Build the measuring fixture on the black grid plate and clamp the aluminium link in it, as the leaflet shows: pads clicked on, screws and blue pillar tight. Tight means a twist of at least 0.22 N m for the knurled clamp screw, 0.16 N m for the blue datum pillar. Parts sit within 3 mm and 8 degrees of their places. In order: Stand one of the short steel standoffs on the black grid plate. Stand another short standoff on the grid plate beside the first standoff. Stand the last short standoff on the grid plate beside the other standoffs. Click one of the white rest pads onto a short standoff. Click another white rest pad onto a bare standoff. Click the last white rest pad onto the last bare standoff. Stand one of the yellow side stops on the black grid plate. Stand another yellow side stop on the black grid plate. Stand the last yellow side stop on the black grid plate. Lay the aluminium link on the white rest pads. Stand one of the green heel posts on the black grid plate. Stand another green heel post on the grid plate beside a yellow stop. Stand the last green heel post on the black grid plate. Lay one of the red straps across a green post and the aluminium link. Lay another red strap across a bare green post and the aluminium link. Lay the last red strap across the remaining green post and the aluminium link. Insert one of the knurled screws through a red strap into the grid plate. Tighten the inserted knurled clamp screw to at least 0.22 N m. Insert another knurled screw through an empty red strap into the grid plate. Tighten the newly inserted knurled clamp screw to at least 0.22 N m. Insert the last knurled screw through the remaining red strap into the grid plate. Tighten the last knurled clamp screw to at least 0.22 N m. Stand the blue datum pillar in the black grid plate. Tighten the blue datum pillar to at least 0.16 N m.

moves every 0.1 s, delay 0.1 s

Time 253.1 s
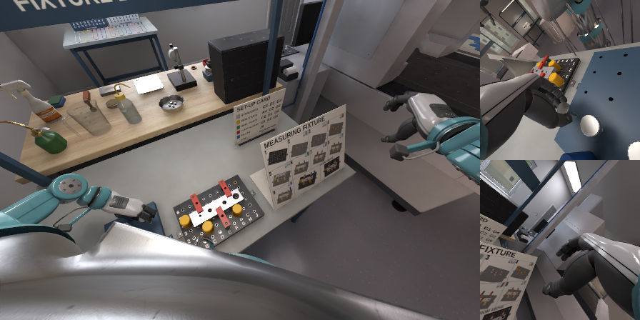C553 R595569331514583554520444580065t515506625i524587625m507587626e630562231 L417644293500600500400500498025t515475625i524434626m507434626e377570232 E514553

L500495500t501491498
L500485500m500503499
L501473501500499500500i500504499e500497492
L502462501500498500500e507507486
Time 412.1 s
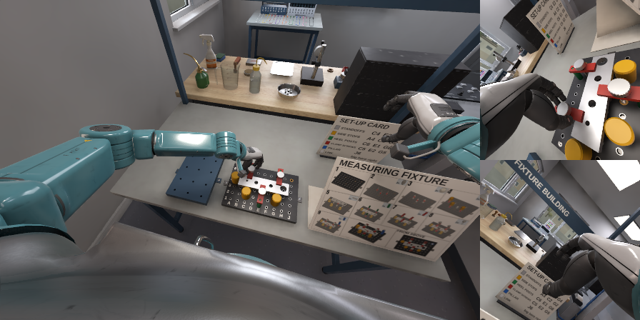C553 R595569331514583554520444580065t515506625i524587625m507587626e630562231 L512640343500600499426499433033t515477625i524429625m506429626e425572312 E514553

L501500501501444500500e532528487
L500500501501443500500
L500500500501443501500
L500501499500443501500e554514488
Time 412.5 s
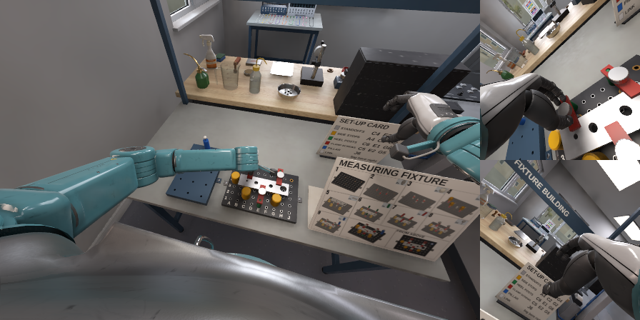C553 R595569331514583554520444580065t515506625i524587625m507587626e630562231 L512640344501600500508500400033t515477625i524429625m506429626e442586305 E514553

L501501499500444501500
L500500499500449501500
L500500498499469502500
L500501498499489502500
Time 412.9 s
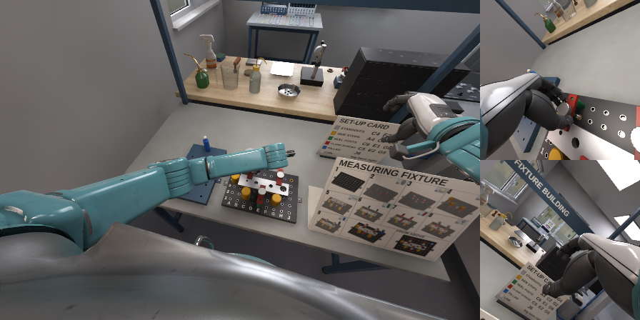C553 R595569331514583554520444580065t515506625i524587625m507587626e630562231 L512640343501600500568500427033t515477625i524429625m506429626e460588300 E514553

hold
L500500500500500500500
L500500500t500495500i500504500m500504500
L500500500500501500500t500494500i500505500m500506500
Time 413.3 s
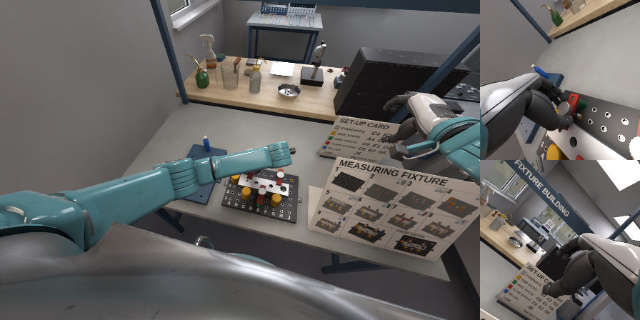C553 R595569331514583554520444580065t515506625i524587625m507587626e630562231 L512640343500600500570500428031t515476625i524430625m506430626e462588300 E514553

Lt500494500i500505500m500506500
L500500500500501500500t500499500i500505500m500506500
L500500500500502500500t500496499i499502500m500502499
L500500500500503500500t501489497i499504499m500504498
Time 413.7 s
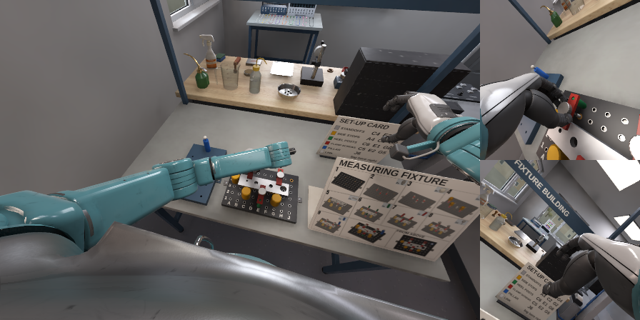C553 R595569331514583554520444580065t515506625i524587625m507587626e630562231 L512640343500600500568500427024t515474625i524435626m506435626e461588300 E514553

L500501500500508500500t501483495i499506498m500506497
L500500500500527500500t501483495i499507498m500508497e473499509
L500500501500545500500t501483495i499508498
L500500501500554500500m500509497
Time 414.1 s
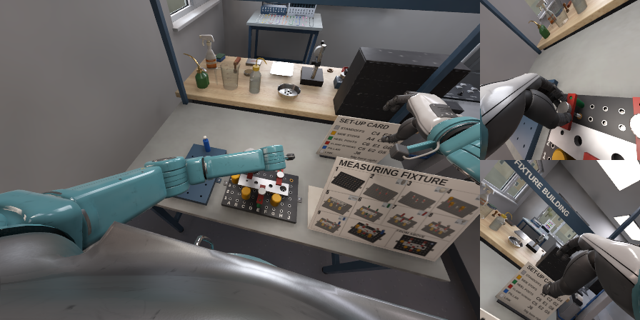C553 R595569331514583554520444580065t515506625i524587625m507587626e630562231 L512640343500600500538500407022t515472624i524435625m506435626e451587303 E514553

L500500501500556500500e447485513
L500500501499556499500m500508497
L500500501499556499500
L500500500499556500500e466472513
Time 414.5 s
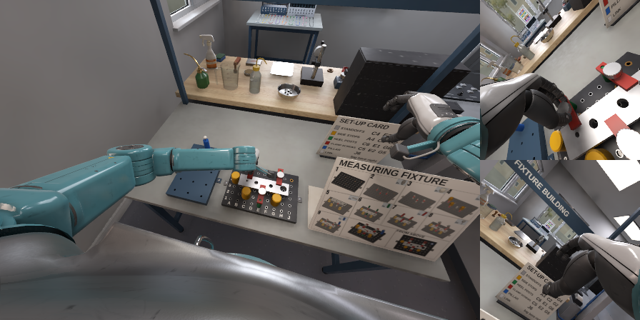C553 R595569331514583555520444580065t515506625i524587625m507587626e630562231 L512640343499600500459500409022t516472624i524435625m506435625e431580308 E514553

L500501500499554500500
L501501500499546499500e490466516
L500500500499538499500
L500500500499533499500
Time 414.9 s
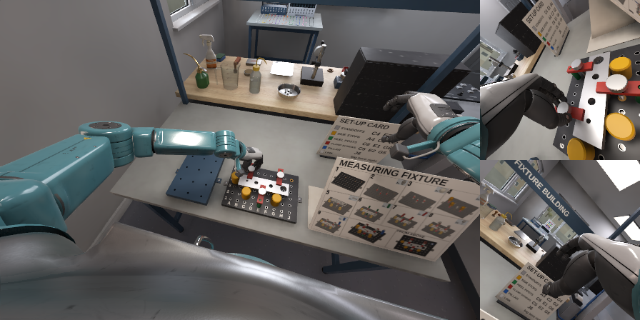C553 R595569331514583555520444580065t515506625i524587625m507587626e631562231 L512640343499600500413499450022t516472624i524435626m506435625e425570313 E514553

L500500500500531500500
L500500501500531500500
L501500501500531500500
L501500501500533500500e516518496
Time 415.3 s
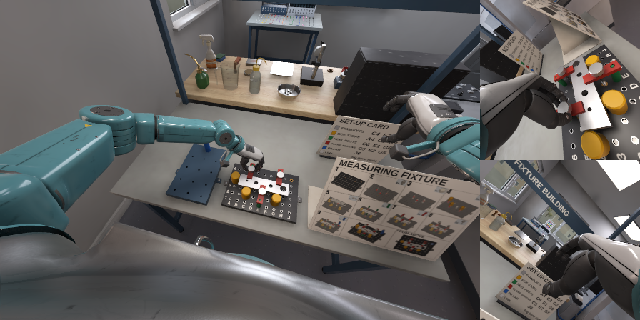C553 R595569331514583554520444580065t515506625i524587625m507587626e630562231 L512641344499600500400499493022t516472624i524435626m506435625e429563317 E514553

L500500500500541500500
L500500500499548500500
L501500500499547500500
L501500500500542500500t499484495
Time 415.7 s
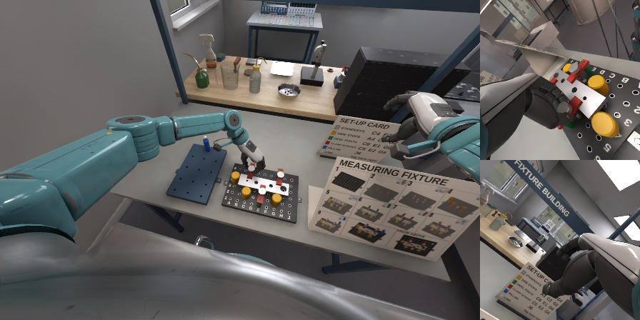C553 R595568331514583554520444580065t515506625i524587625m507587626e630562231 L512640343500600500419500558022t517472624i525435626m506435625e446569316 E514553

L501500499500536500500
L500500499500522500500
hold
hold
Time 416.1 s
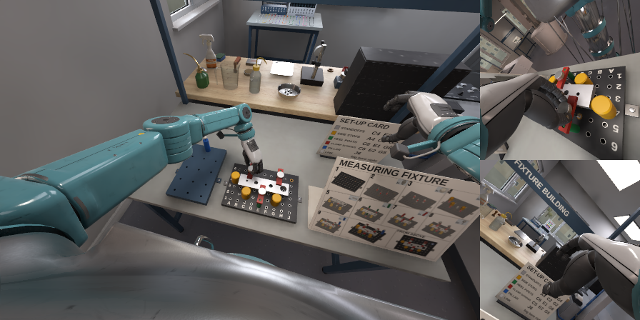C553 R595569331514583554520444580065t515506625i524587625m507587626e630562231 L512640343501600500442501582022t516472624i524435626m506435625e461567314 E514553

Lt498484496m500507498
Lt499492498i499503499m500503499
L501500500500496501500t501500500i500499500m500501500
L500500500500482501500t501501500m500499500
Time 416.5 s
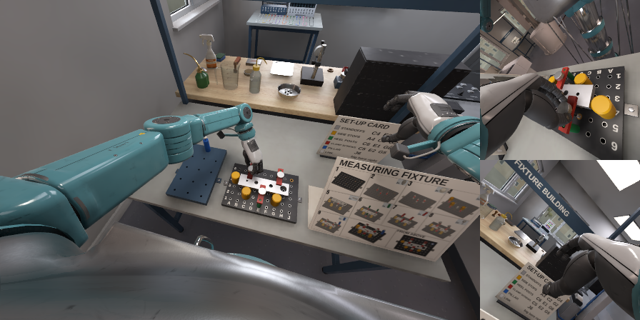C553 R595569331514583554520444580065t515506625i524587625m507587626e630562231 L512640343500600500442500581023t516473624i524435626m507435626e461567314 E514553

L500500500501468500500t501501500i500498500m500498500e447504507
L499501500501460500500t500501500i500498500m500497500
L499500500500455499500t501502500i500497500m500497500
L499500500500453499500t500503500i500496500m500496500
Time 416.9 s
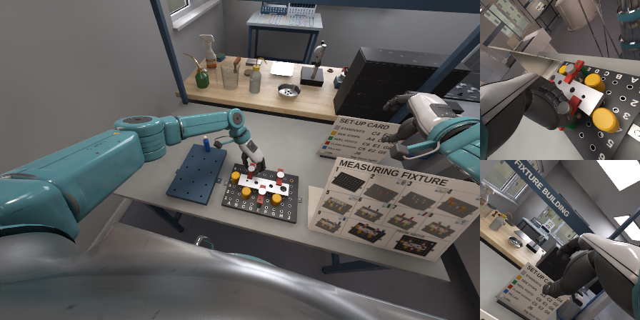C553 R595569331514583555520444580065t515506625i524587625m507587626e631562231 L513641344499600501408498538028t516475625i525432626m507432626e439569316 E514553

L500500499500457499500t499502500e464491500
L500500499500463499500i499499500
L500500500500466499500e483495498
L500500499499467499500
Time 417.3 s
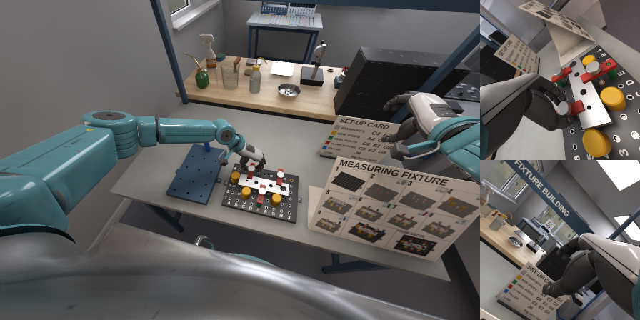C553 R595569331514583555520444580065t515506625i524587625m507587626e630562231 L512641343499600500402499483033t515477625i524429626m507429626e427566315 E514553

L500500499500466499500
L501500500500465500500
L501499501500461500500
L500500501501453500500
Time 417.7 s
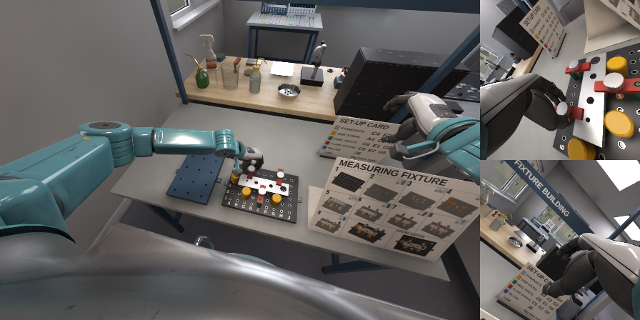C553 R595569331514583554520444580065t515506625i524587625m507587626e630562231 L513641343499600499423499437033t515477625i524429626m507429626e426573311 E514553

L500500501501447500500
L500500501501444500500e533527488
L500500501501443500500
L500500501501443501500
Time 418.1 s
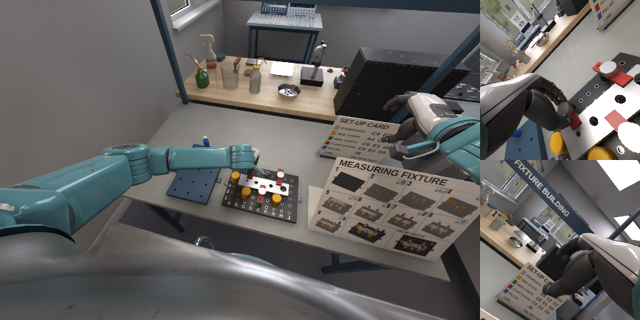C553 R595569331514583554520444580065t515506625i524587625m507587626e630562231 L512640343501600499481500402033t515477625i524429626m507429626e433582307 E514553

L500500500500443501500e555513488
L500500499500443501500
L500500498500452502500
L500501497499474502500
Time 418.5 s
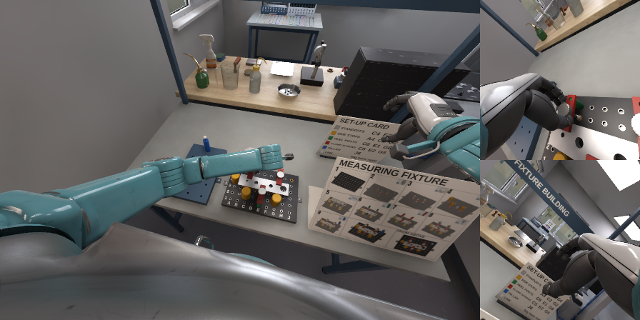C553 R595569331514583554520444580065t515506625i524587625m507587626e630562231 L512640344501600500564500423033t515477625i524429626m507429626e459588301 E514553

L500501498500492501500
hold
hold
Lt500494500i500506500m500506500
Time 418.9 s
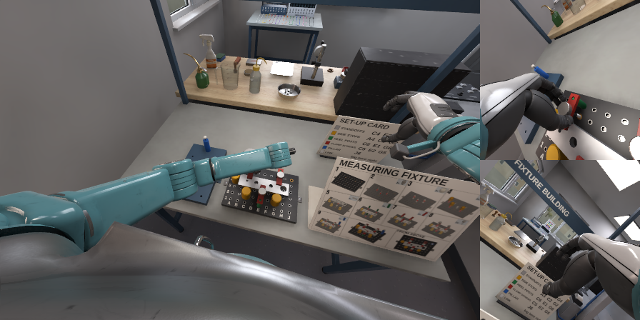C553 R595569331514583554520444580065t515506625i524587625m507587626e631562231 L512640343500600501569500428033t515477625i524429626m507429626e461588300 E514553

L501500500499501500500
Lt500494500i500506500m500506500
L500500500500502500500t500498499i500502499m500502499
L500500500500503500500t500493498i499505498m500504498
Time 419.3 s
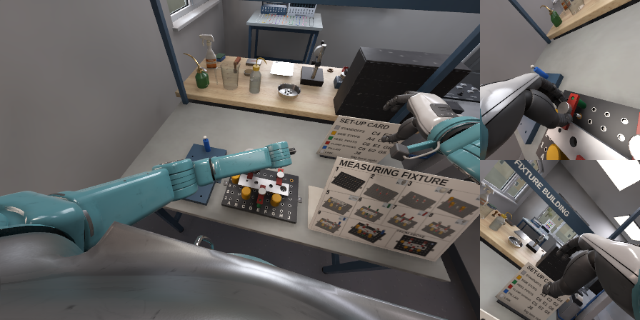C553 R595569331514583554520444580065t515506625i524587625m507587626e630562231 L513640343500600500568500427025t515474625i524434626m507434626e461588300 E514553

L500500500500507500500t501486496i499507498m500506497
L500500500500525500500t501483495i499509498m499508497e475499508
L500500501500544500500
L500500501500553500500
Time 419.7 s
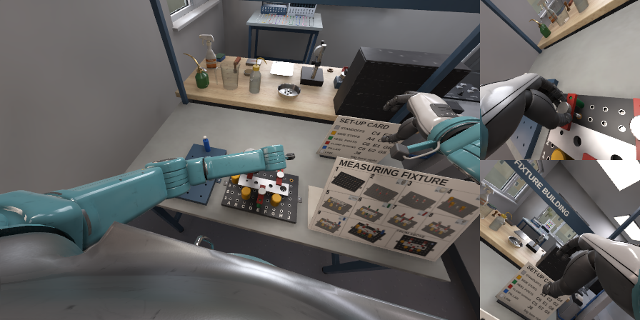C553 R595569331514583555520444580065t515506625i524587625m507587626e630562231 L512640343500600500539500408022t516472624i524435625m506435625e451588303 E514553

L500500501500556500500e448486513
L500500501500556500500
L500500500499556500500
L500500500499556499500e464472513
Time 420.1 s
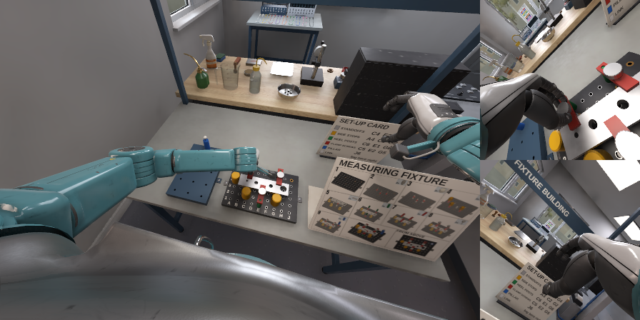C553 R595569331514583555520444580065t515506625i524587625m507587626e630562231 L513641343499600500460500408022t516472624i524436625m505435625e432581307 E514553

L500500500499555499500
L500500500499547499500e488466517
L500500500499538499500
L500500500499533500500
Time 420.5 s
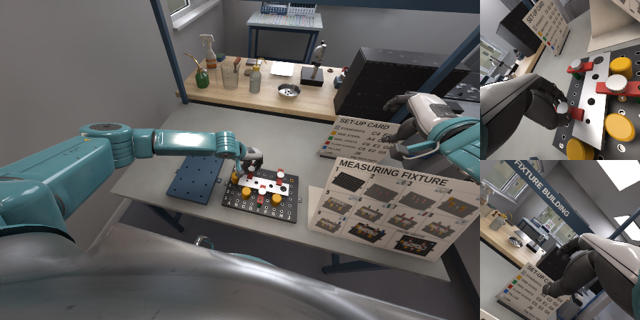C553 R595569331514583554520444580065t515506625i524587625m507587626e630562231 L512641343500600500411500455022t516472624i524436625m505435625e425568314 E514553

L500500501500532500500
L500500501500531500500
L500500501500531500500
L501500501500532500500
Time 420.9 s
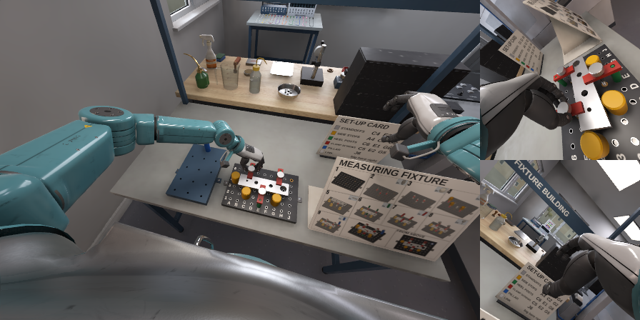C553 R595569331514583555520444580065t515506625i524587625m507587626e630562231 L512641343499600500400499498022t517472624i524435625m505435625e430564316 E514553

L501500501500540500500e528519496
L500500501499548500500t498485496m501506498
L500500500499547500500
L501500500500542500500
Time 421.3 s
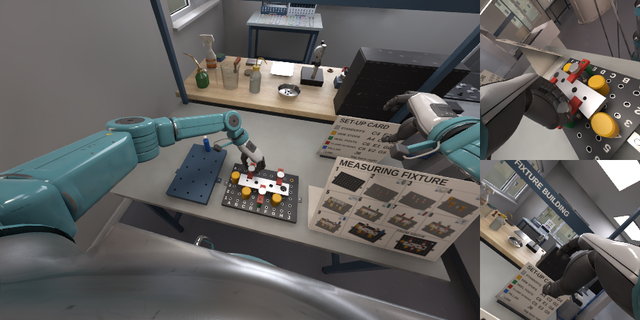C553 R595569331514583554520444580065t515506625i524587625m507587626e631562231 L512641344500600500414500550022t517472624i524435626m506435625e440569316 E514553

L501500500500537500500
L500499499500524501500
hold
hold
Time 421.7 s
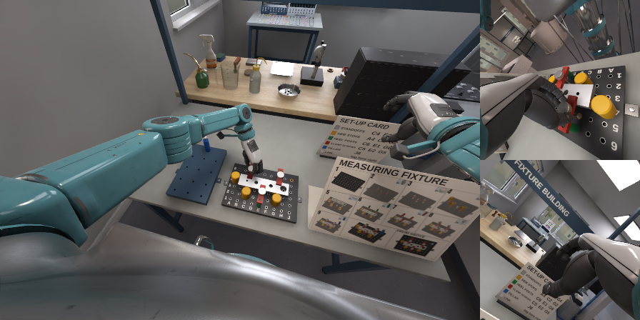C553 R595569331514583554520444580065t515506625i524587625m507587626e630562231 L512641343500600500442500582022t517472624i524435626m506435625e461568314 E514553

Lt496485496
hold
hold
hold
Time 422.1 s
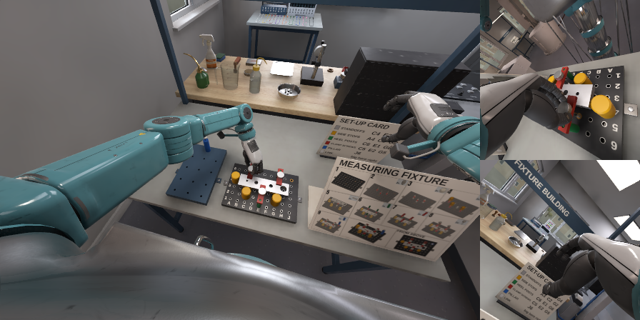C553 R595569331514583554520444580065t515506625i524587625m507587626e630562231 L512641343500600500442500582022t516472624i524435626m506435625e461568314 E514553

hold
L501499499
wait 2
Lt498491498i499504499m500503499
L501500499500496500500t500499500i500501500m500501500
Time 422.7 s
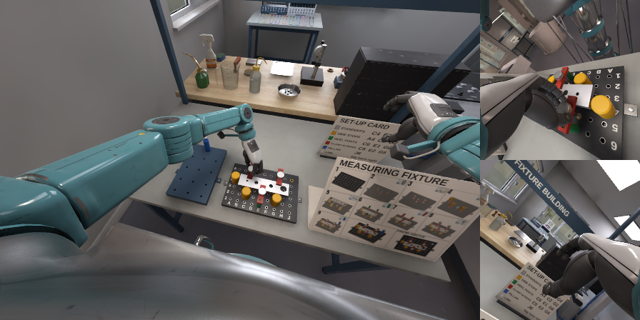C553 R595569331514583554520444580065t515506625i524587625m507587626e631562231 L512640343500600500442499582022t516472624i524436626m506435625e461568314 E514553

L500500500500482500500t500501500i500499500m500499500
L500500500500468500500t500501500i500498500m500498500e449505505
L499500500500459499500t500501500i500497500m500497500
L499500500500454499500t500501500i500497500m500497500
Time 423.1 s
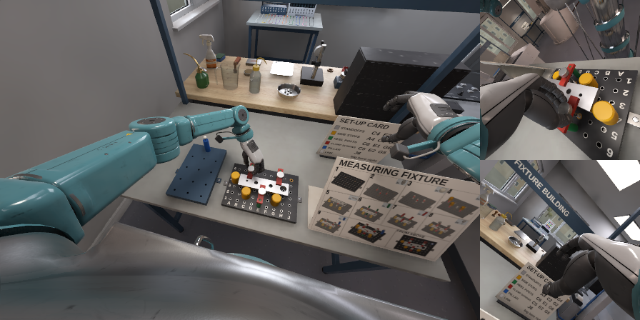C553 R595569331514583555520444580065t515506625i524587625m507587626e630562231 L513641343499600501420499559027t516475625i524434626m506433626e444569315 E514553

L499501500500453499500t500503500i500496500m500496500e453496498
L500500500500458499500t500502500
L500500500500463499500
L500501499500466500500e483498498
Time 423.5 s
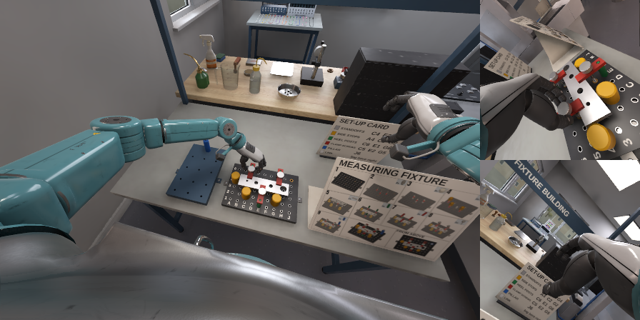C553 R595569331514583555520444580065t515506625i524587625m507587626e630562231 L512641344499600501400499507032t516477625i524430626m506430626e431568315 E514553

L500500499500467499500
L500500499499467499500t499500500
L500500500500466500500
L500500501500459500500
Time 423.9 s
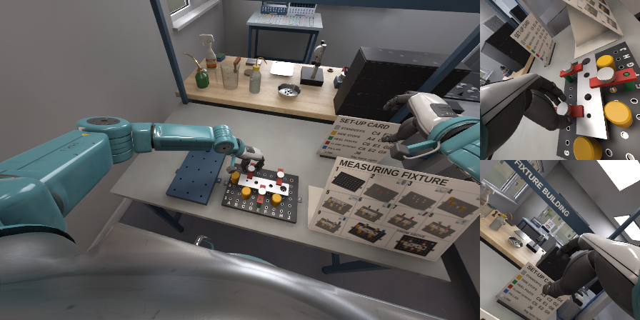C553 R595569331514583554520444580065t515506625i524587625m507587626e630562231 L512640343500600499411499454033t515477625i524429626m506429626e425571312 E514553

L501500501501451500500
L500500501501447500500
L500500501501446500500e533525488
L500500501501447501500
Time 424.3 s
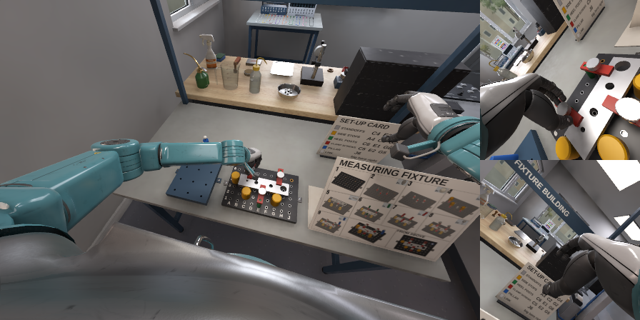C553 R595569331514583554520444580065t515506625i524587625m507587626e630562231 L513640343500600499453499412033t515477625i524429626m506429626e429581307 E514553

L501500500501447501500
L500500499500447501500
L500501499500450501500e549506489
L500501498500468501500
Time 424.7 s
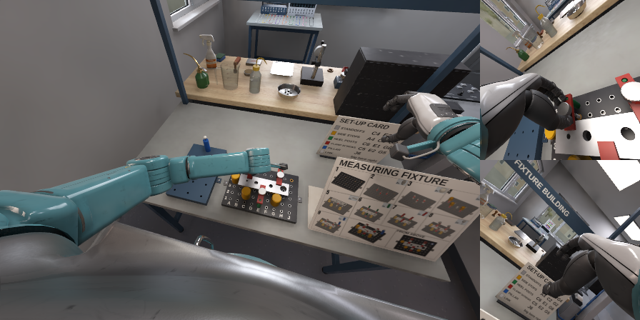C553 R595569331514583554520444580065t515506625i524587625m507587626e630562231 L512640343501600500537500407033t515477625i524429626m506429626e452589301 E514553

hold
hold
hold
hold
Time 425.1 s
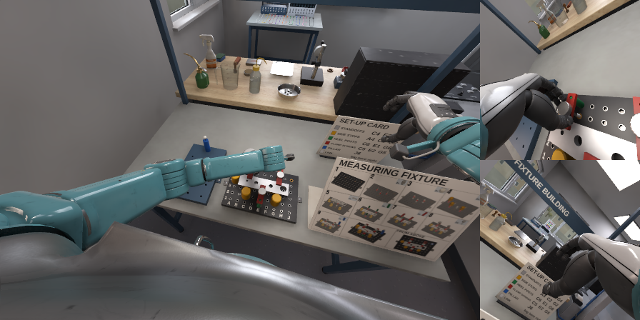C553 R595569331514583554520444580065t515506625i524587625m507587626e630562231 L512640343500600500554500416033t515477625i524429626m506429626e456589301 E514553

hold
L501501501
hold
hold
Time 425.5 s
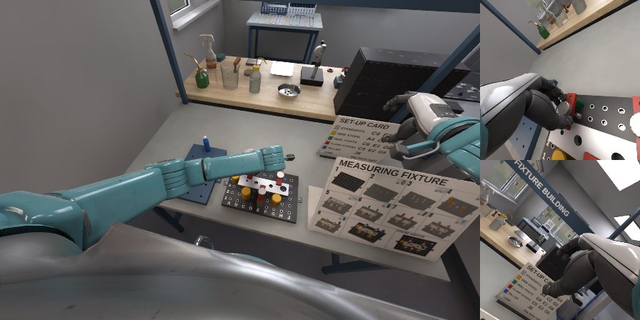C553 R595569331514583554520444580065t515506625i524587625m507587626e630562231 L513641343500600500554500416033t515477625i524429626m506429626e456589301 E514553

hold
Lt500493500i499506500m500506500
L500500500500501500500
Lt500494500i500507500m500506500
L500500500500502500500t500499499m500501499
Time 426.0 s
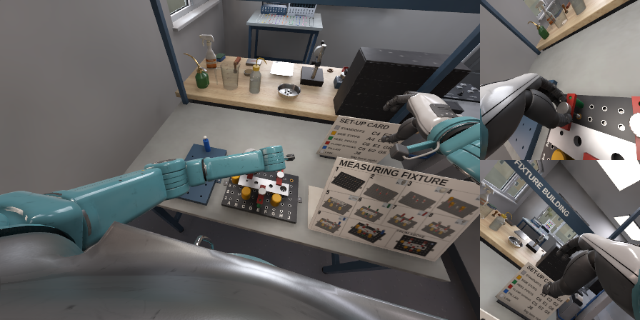C553 R595569331514583554520444580065t515506625i524587625m507587626e630562231 L513641343500600500553500415024t515473625i524434626m507433626e456589301 E514553

L500500500500503500500t501485496i499507498m500507497
L500500500500506500500t503471489i498513495m499514494
L500500500500520500500t504467487i497515494m499516493
L500500500500535500500t502473491i498513496m499513495
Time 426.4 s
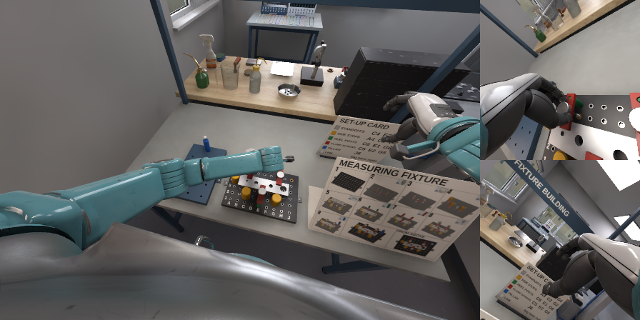C553 R595569331514583554520444580065t515506625i524587625m507587626e630562231 L513641343500600500546500411021t515471624i524436625m506434625e454589301 E514553

L499500501500543500500t502471488i498514495m500514494e458491511
L500500501499545500500t502467486i498516494m500515493
L500500501499545500500t502464483i497518493m500516492
L500500501500545500500t501464484m500516493e465481510
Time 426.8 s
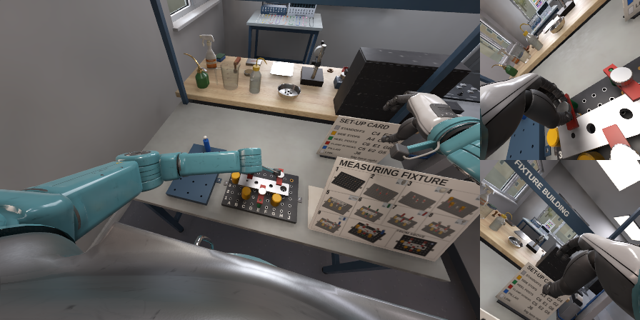C553 R595569331514583555520444580065t515506625i524587625m507587626e631562231 L513641343499600500486500401020t518471624i524436625m506435625e439586305 E514553

L501499501500545499500
L501499500500543499500t498464484
L501499500500527499500
L501499501500511499500t493465484
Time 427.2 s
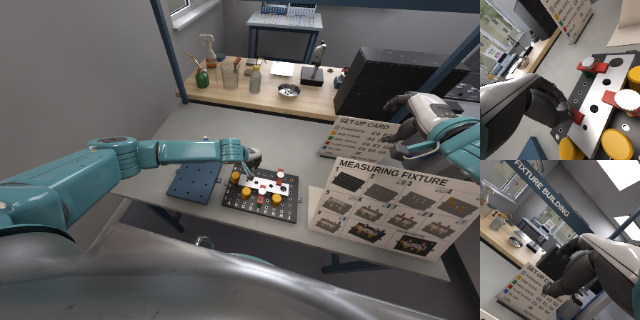C553 R595569331514583554520444580065t515506625i524587625m507587626e631562231 L512641343500600500431500428018t524470624i523436625m506437624e426577309 E514553

L501499500
Lt490465484m499514494
L501499500500500500500t497474490i498514496m500510496
L501499500500499500500t497491498i500505499m500504499
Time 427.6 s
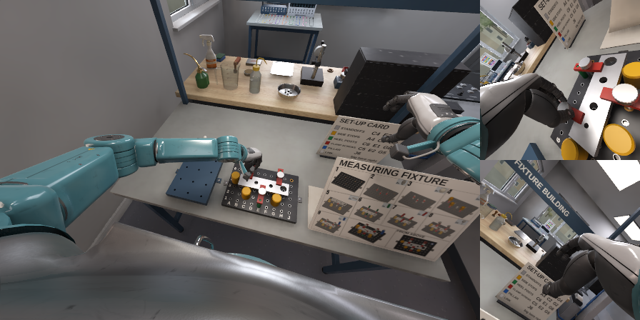C553 R595569331514583554520444580065t515506625i524587625m507587626e630562231 L512641343500600500430500429018t524470624i523436625m505437624e426577309 E514553

L501500500500495500500t500501500i500499500m501500500
L501500500500478500500t500501500i500499500m501499500e510510496
L500500500499458500500t500501500i500498500m501498500
L500500500500448500500t500501500i500497500m500498500
